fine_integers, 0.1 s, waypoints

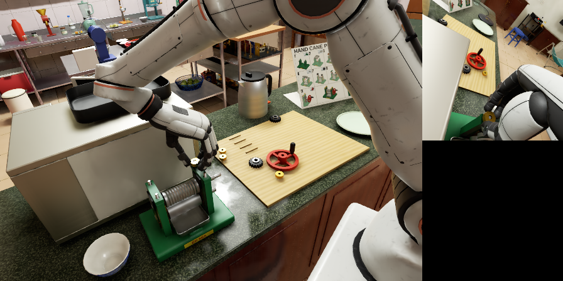R 560 47 187, -2 -1 -100, -59 -81 2, 17, tips 21 45 176, 31 84 178, 5 82 178, -18 78 173, -39 81 155. Base. Camera 124 412 626, 58 -59 -56, -75 -66 -9
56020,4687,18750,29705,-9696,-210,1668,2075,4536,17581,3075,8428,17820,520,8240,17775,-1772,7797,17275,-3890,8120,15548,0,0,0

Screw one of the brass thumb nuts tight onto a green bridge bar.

56053,4591,18764,29862,-9162,-227,423,2035,4527,17585,3074,8477,17832,525,8335,17771,-1772,7897,17275,-3886,8194,15549,14,31,0
